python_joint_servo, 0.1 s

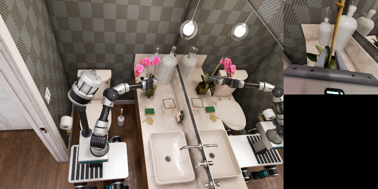R joints -77 52 -58 75 99 43 102, 540 622 280, 39 74 -55, 90 -43 6, 34. Torso joints 208. Camera 96 -607 1745, 17 57 -81, 99 -11 13
arm.servo_j([-1.344, 0.901, -1.012, 1.304, 1.726, 0.756, 1.785])
arm.gripper.move(0.034)
torso.move(0.208)

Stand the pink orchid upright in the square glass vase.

arm.servo_j([-1.320, 0.951, -1.003, 1.242, 1.745, 0.747, 1.808])
